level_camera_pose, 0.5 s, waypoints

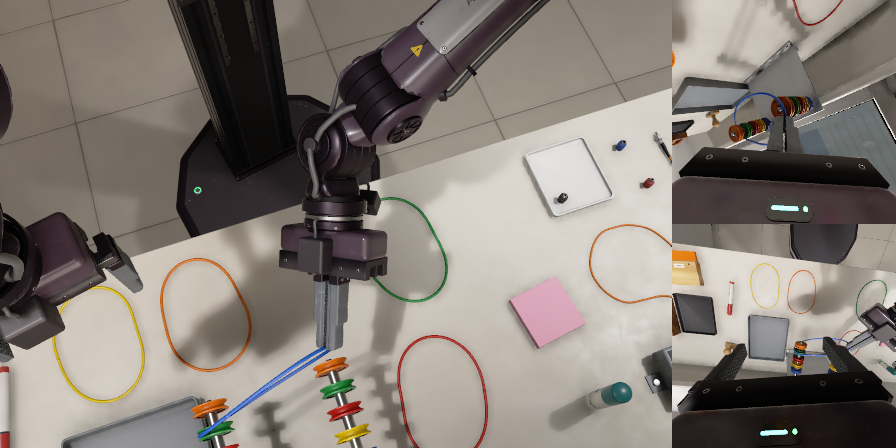R -237 553 131, 0 100 0, 87 0 50, 110. L -14 723 143, -4 46 -89, 84 -46 -28, 2. Camera 915, -1 93 36, 100 1 0
R441638283500600500587500550110 L496681286496546411584454472002

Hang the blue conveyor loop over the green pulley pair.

L505684284480537409586462465000
